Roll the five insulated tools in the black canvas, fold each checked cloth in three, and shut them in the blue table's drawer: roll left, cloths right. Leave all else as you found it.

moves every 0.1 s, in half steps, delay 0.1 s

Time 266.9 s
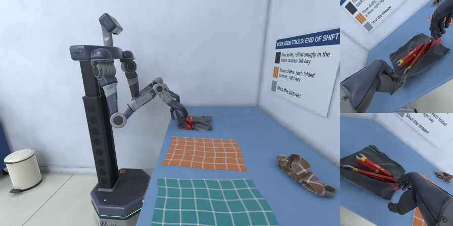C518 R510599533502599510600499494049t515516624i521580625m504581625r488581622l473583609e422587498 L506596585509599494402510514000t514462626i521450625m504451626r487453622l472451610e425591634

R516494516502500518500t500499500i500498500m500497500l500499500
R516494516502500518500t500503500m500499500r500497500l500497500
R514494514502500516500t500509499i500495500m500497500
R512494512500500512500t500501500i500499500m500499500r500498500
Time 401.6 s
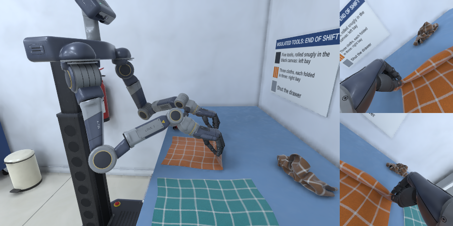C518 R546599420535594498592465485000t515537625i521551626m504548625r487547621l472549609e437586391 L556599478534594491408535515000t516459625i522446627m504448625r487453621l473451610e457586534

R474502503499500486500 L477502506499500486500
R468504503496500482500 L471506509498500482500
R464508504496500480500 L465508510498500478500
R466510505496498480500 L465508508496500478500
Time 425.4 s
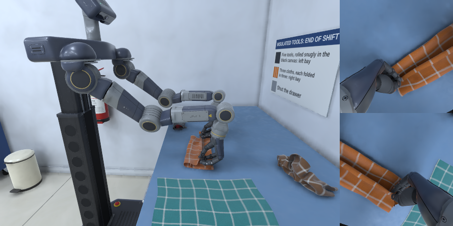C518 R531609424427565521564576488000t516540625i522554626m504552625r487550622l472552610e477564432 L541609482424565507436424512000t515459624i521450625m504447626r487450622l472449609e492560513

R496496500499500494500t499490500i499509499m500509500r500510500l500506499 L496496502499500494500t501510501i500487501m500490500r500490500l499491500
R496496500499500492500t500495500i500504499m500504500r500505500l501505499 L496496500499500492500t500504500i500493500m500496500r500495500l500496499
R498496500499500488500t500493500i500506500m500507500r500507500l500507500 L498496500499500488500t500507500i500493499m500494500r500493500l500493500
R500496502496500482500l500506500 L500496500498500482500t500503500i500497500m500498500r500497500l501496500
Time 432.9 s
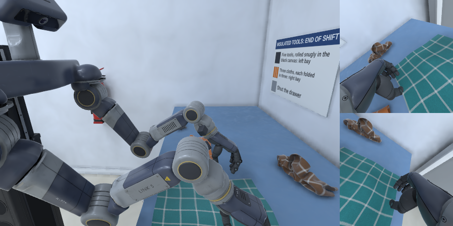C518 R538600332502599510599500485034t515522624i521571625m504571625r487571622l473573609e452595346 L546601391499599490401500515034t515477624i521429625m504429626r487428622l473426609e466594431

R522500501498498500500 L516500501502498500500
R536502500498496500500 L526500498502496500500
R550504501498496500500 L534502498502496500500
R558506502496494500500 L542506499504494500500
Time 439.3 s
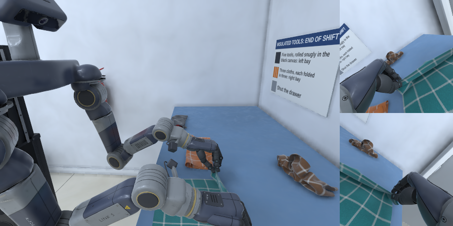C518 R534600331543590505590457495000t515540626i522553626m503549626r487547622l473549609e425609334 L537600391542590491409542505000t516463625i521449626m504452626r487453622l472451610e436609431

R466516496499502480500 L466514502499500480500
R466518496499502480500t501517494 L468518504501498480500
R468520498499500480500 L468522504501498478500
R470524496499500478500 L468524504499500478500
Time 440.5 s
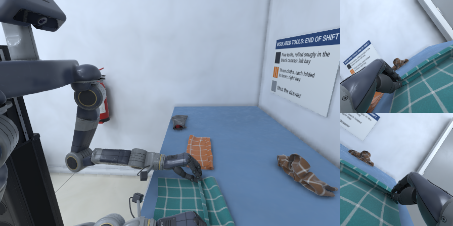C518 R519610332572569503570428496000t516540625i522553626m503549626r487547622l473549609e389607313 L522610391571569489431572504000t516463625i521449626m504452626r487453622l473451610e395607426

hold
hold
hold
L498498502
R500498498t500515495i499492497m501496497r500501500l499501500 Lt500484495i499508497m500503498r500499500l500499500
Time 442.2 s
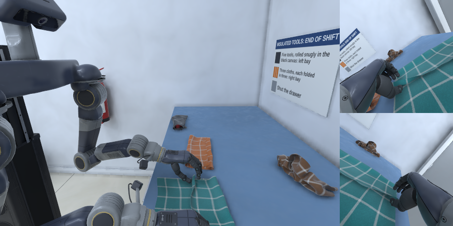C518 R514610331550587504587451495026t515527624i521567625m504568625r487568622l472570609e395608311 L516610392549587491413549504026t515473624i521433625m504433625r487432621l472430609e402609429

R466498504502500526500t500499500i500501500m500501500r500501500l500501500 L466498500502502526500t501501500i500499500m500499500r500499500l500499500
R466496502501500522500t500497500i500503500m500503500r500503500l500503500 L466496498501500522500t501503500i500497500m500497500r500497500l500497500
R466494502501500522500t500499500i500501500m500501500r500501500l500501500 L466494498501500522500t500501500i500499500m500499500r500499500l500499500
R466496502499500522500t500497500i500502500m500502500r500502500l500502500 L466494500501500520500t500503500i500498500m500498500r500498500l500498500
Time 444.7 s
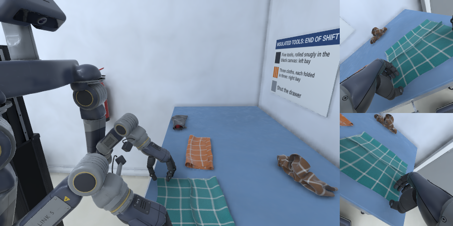C518 R485611335501600504600500495034t515522624i521571625m504571625r487572622l472574609e403610318 L487610393501600496400501505033t515477624i521429625m504429625r487428621l472426609e413611430

R498514500 L498514500
R498510500 L498510502
L498506502
R498504500
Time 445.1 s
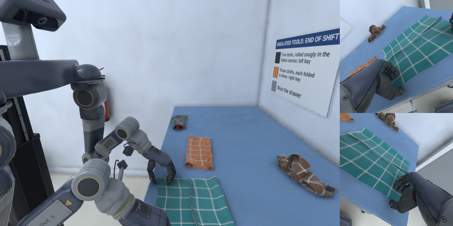C518 R485614335500600504600500495034t515522624i521571625m504571625r487572622l472574609e400610315 L487614393500600497400500505034t515478624i521429625m504429625r487428621l472426609e410610430

L498502500
Rm500500501
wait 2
R500502500t500505500i500496500m500496500r501494500l500495500 L500502500t500496500i500504500m500504500r500505500l500505500
R504504500 L504502500
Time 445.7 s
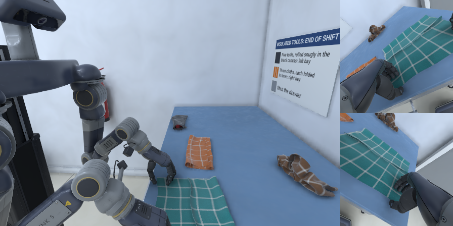C518 R486614335501600504600499495034t515522624i521571625m504571625r487572622l472574609e400610315 L487614393500600497400500505034t515478624i521429625m504429625r487428621l472426609e410610430

R506504500t500505500i500496500m500496500r500494500l500495500 L506502500t500496500i500504500r500505500l500505500
R506502500t500504500i500496500m500496501r500494500l500494500 L506502500t500496500i500504500m500503501r500505500l500505500
R508502499t500505500i500496500r500494500l500494500 L506502500i500503500m500503501r500505500l500505500
R506502498t500505500i500496500m500496501r500494500l500494500 L506502500t500496500i500503500m500503501r500505500l500505500
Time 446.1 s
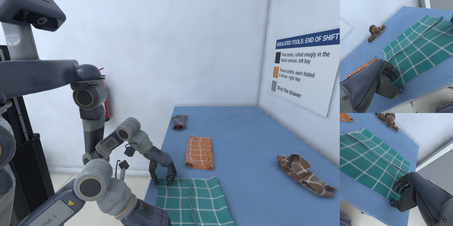C518 R487614335500600504600500495024t515527624i521566625m504565625r488564622l472567610e401610317 L489614393500600497400500505024t515473624i521434625m504435624r487435621l472433609e411611430

R502502498t500505500i500496500m500496501r500494500l500494500 L504502500t500496500i500503501m500504501r500505500l500505500
Rt500505500i500496500m500496500r500494500l500494500 Lt500496500i500503501m500504501r500505500l500505500
R500504500t500505500i500496500m500495500r500494499l500494500 Lt500496500i500504500m500504500r500505500l500505500
Rt500505500i500496500m500496500r500494499l500494500 Lt500496500i500506500m500505500r500505500l500505500
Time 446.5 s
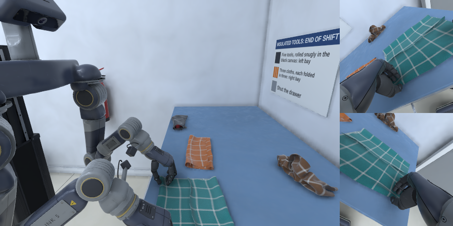C518 R488614335500600504600500495012t515533624i521561625m504559625r488556622l472559610e402610318 L490614393500600497400500505014t515469624i521439626m504440625r487441622l472440609e413611430

Rt500506500i500495500m500496501r500494500l500494500 Lt500496500i500506500m500504500r500505500l500505500
Rt500506499i500495500m500496500l500494499 Lt500495500i500506500m500504500r500505500l500506500
Rt500507499i500495500m500496500r500497500 Lt500495500i500506499m500505500r500505500l500506500
Rt500506500i500495500m500496501 Lt500495500i500506499r500505500l500505500
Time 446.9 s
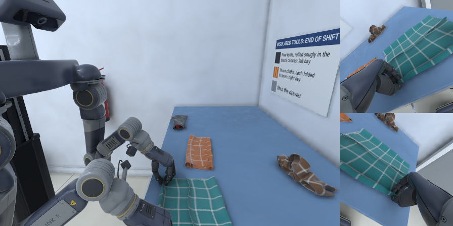C518 R488614335500600504600500495002t515537625i521555625m504553625r488549622l472551609e403610318 L490614393500600497400500505003t515464624i521445626m504446625r487448622l472446609e413611430

Rt500507500i500494500m500496501 Lt500494500i500506499m500505500
Rt500503499i500493498m500495500 Lt500498500m500505500
Rt501509497i500495498m500498499 Lt500495499i499504499m500501500
R498504498t501516496i499493498m500497498 L498502500t500488497i499507498m500503499
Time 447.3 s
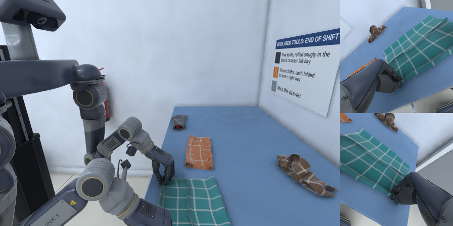C518 R488614335501600504600500495000t515537626i521551626m504549626r488547622l472549609e403610318 L490614393500600496400500505000t515463626i522448626m504449626r487453622l472451609e413611430

R500498498500500502500t502522493i499492497m501496497 L498498500t501483495i499509497m501504498
R502490500502500502500m501496498 L502490500498500502500t501481493i499510496m501505497
R504482500504500504500 L506482502496500504500
R508474499504500504500 L508474501496500504500
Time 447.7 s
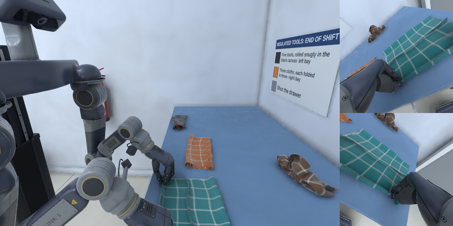C518 R488613335499600504600501495000t515539626i521552626m504550626r488547622l472549609e404611319 L490613393499600496400499505000t515462626i521448626m504449626r487453622l472451609e415611430

R512472499502500506500 L510470501496500506500t501482494
R516472499503500508500 L516470501497500508500
R520472499501500512500e572490565 L520472499499500512500
R524474498501500514500e578482565 L524474498501500514500e586484504
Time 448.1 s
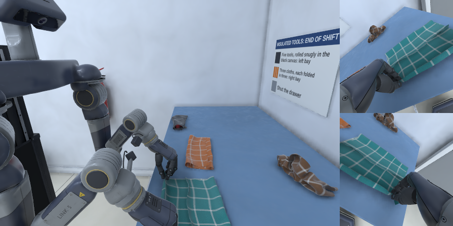C518 R491607335495600507600505495000t515539626i521552626m504550626r488547622l472549609e415611329 L493607393494600493400494505000t515462625i521448626m504448626r487453622l472451609e427611430

R526476500501500514500e576478553 L526476498501500514500e580480505
R522480499501500512500e563478538 L522480499501500512500
R516486499501500508500 L516486499501500508500
R512490497498500506500 L515484491498502504500e547482521
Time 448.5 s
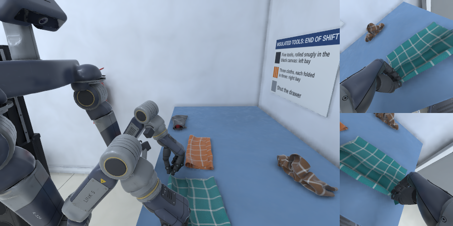C518 R496602335485598508599516495000t515540626i521552626m504550626r488547622l472549609e431606341 L498602393484599494401484505000t516462625i521448626m504448626r487453622l472451609e443607430

R512492497498500506500 L515484491498502504500e566464566
R518492499501500508500e536478524 L516494505501500510500e568454584
R526488498501502512500e548462553 L523498509503498516500e560454556
R530488500501500516500e554448567 L528494502501498518500e556458526
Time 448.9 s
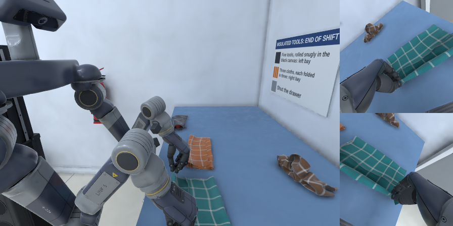C518 R500600334479597508598521495000t515540626i521552626m504550626r488547622l472549609e438603345 L502600392479598494402479506000t516462625i521448626m504448626r487453622l472451609e456600441

R532490500501500518500e554446555 L532490498501500516500e549460513
R534494498501500518500e550450535 L534492498501500516500e542464505
R534496496499500516500e545456521 L534494496499500518500e536468498
R534500496499500518500e543460509 L534500498499500518500e534468498
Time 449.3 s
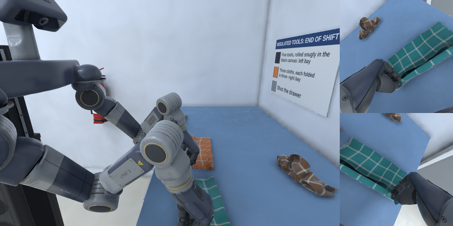C518 R507598334466594509594534495000t515540626i521552626m504550626r488547622l472549609e450591356 L508598392466594495406466505000t516462625i521448626m504448626r487453622l472451609e467591445

R534506496501500520500e542464499 L534504500501500520500e534464504
R534508496501500520500e542464497 L534508498501500520500e535460508
R534510494499500520500e540458501 L534510498501500520500e533458508
R532512494501500520500e538454502 L532512500501500520500e530458504
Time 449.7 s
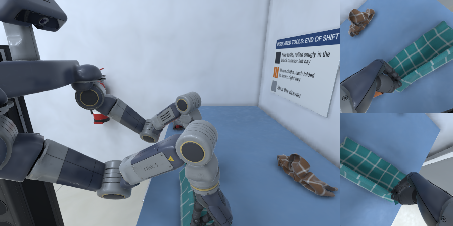C518 R514599334452587510587549496000t515540626i521552626m504550626r488547622l472549609e459583357 L516599392452587496413452505000t516462625i521448626m504448626r487453622l472451609e475583445

R530514496501500520500e536454500 L530514500499500520500e528458500
R528516496501500518500e536458492 L528516500501500520500e528458498
R528518496501500518500 L528520502501500520500e525462490
R526522496499500518500t501518494 L528522500501500518500
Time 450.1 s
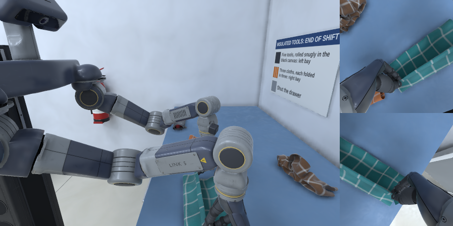C518 R521602333439578510578562496000t515540626i521552626m504550626r488547622l472549609e467573357 L523602392438578497422438504000t516462625i521448626m504448626r487453622l472451609e481574445

R526524494499500518500 L526524500501500518500
R524524494501502518500 L522524501501500518500
R520520497501502514500 L518522501501500514500
R514516497501500508500 L514516501501500508500
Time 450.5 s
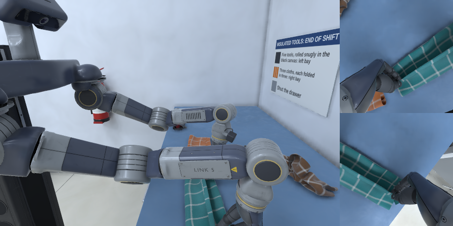C518 R527607332428568511568573496000t515540626i522553626m504550626r488547622l472549609e475567350 L528607392427568497432427504000t516462625i521448626m504448626r487453622l472451609e486568440

R506512498500500504500 L508510501502500504500
R502506498500500502500 L502508502502500504500
hold
hold
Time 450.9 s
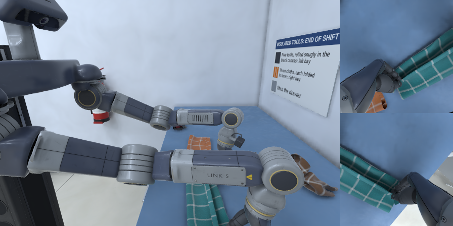C518 R529610332424564511564577497000t515540626i522553626m504550626r488547622l472549609e477564346 L531609391423564497436423503000t516462625i521448626m504448626r487453622l472451609e487565435

hold
hold
R498498498 L498498502500500498500
R496496498500500498500t501513495i499493497m500498498r500502500l500502501 L496496502500500496500t500487496i499507498m500503498r500498500l500497500
R496494498500500496500t500506498i499498499m500501499r500505500l500504501 L496496502502502494500t500494498i500502499m500500499r500495500l500496500
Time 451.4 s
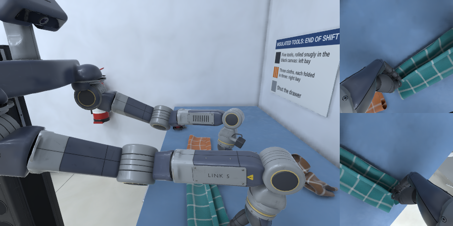C518 R529610332424564511564577497000t515540626i522553626m504550626r488547622l472549609e477564346 L531609391423564497436423503000t516462625i521448626m504448626r487453622l472451609e487565435

R496494498500500494500t500494499i499506499m500510500r500512500l501509500 L496496504502502494500t499504499i500491500m500492499r500491500l500488500
R496494498500502494500t500499499i500501499m500503500r500506500l500505500 L496494502500500494500t499500499i500498499m500498499r500494500l500495500
R496494500500500494500t500490499i500509499m500510500r500508500l500511500 L496494500500500496500t499509500i500490499m500491500r500490500l499490500
R496494500500500494500t500496500i500503500m500502500r500503500l500505500 L496496500500500494500t500504500i500497499m500497500r500495500l500496500
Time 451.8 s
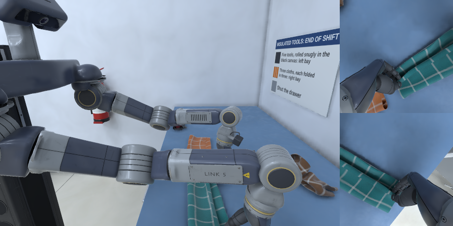C518 R529609332426567511567574496003t515538625i521556625m504557626r487556621l473556609e476565347 L531608392426567497433426504005t515463624i521443626m504443625r487445622l473442609e487566437

R498496500499500488500t500492500i500508500m500508500r500508500l500509500 L498496500499500486500t500508500i500493500m500493500r500491500l500493500
R500498500499500480500t500497500i500503500m500503500r500505500l500504500 L500498500499500480500t500503500i500498500m500497500r500496500
R506498500500500472500t500495500i500505500m500505500r500506500l500506500 L506498500500500474500t500505500i500495500m500495500r500494500l500494500
R514498499500500468500r500503500l500503500 L514498499500500468500i500497500r500497500
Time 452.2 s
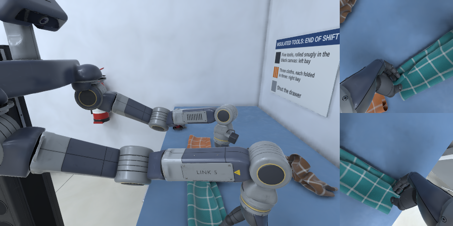C518 R529608332433574510574567496018t515531624i521563625m504564626r487564621l473566610e474568351 L532608392433574496426433504019t515470625i521436625m504437625r487436622l472435610e485569441

R520498499498500468500t500496500i500504500m500504500r500504500l500504500 L520498499498500466500t500504500i500496500m500496500r500496500l500496500
R524498498498500468500t500497500 L522498497498500468500t500503500i500497500m500497500r500497500l500497500e487512523
R526496498498500468500t500497500i500503500m500502500r500502500l500502500e481514517 L524498496498500468500
R526496496498500468500t500497500m500502500r500502500l500502500 L526496498498500470500t500502500i500498500m500498500r500498500l500498500
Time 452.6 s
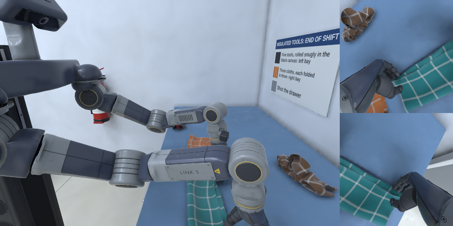C518 R535609332453588510588547495026t515527624i521568625m504568626r487568621l473570610e468573355 L537608391453588496412453504027t515474624i521432625m504432625r487431622l472430610e482572446

R526496498498500470500 L528496498498500470500
R528498498498500472500t500498500i500501500m500502500r500502500l500502500 L530496498498500470500t500502500i500499500m500498500l500498500
R530496498500500472500i500501500 L530494498498500472500m500499500
R530490496500500474500i500501500 L528490498498500476500i500499500m500499500r500499500
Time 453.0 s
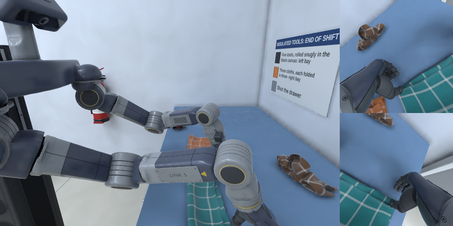C518 R542608332474596508596526495031t515524624i521569625m504570626r487570622l473572610e464577357 L544608391474596494404474505031t515476624i521430625m504430625r487429622l473428610e479575449

R528476496503500480500i500501500 L526476498497500480500
R526460496503500482500t500499500i500501500m500501500r500501500l500501500 L526460498495500482500t501501500
R524448496503500484500 L526450500495500482500
R522444497503502484500 L522444499495500484500t500501500
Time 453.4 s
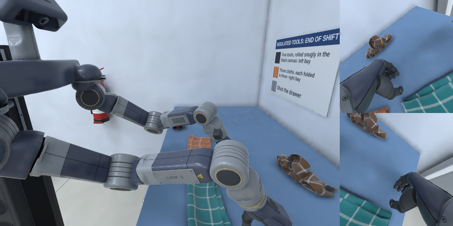C518 R550603331491599509599510495033t515523624i521571625m504571626r487571622l473573610e464577357 L552603391490599492401490506033t515477624i521429625m504429625r487429622l473427610e478576450

R520442497501502484500e514478505 L520440499497498484500e514476505
R518440497499500484500e514476505 L518440499499500486500
R514444499499500486500e512478503 L516444499499500488500
R510452499499500490500 L512450499499500488500
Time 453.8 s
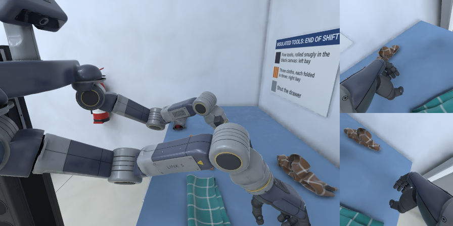C518 R555591330502599510600498495034t515522624i521571625m504571626r487572622l473574610e467573358 L557591391501599490400502505034t515478624i521429625m504429625r487429622l473427610e481571451

R506464498499500492500 L506464498499500490500
R504474498500500494500 L502474500
R502486498 L500486498500500498500
hold
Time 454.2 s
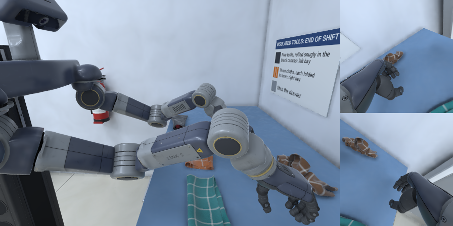C518 R557583330509599510600492495034t515522624i521571625m504571626r487572622l473574610e468570359 L559583390508599489400508505034t515478624i521429625m504429625r487429622l473427610e482568451

hold
L498500500
R496498500 B500501500
B503507499
B507519498
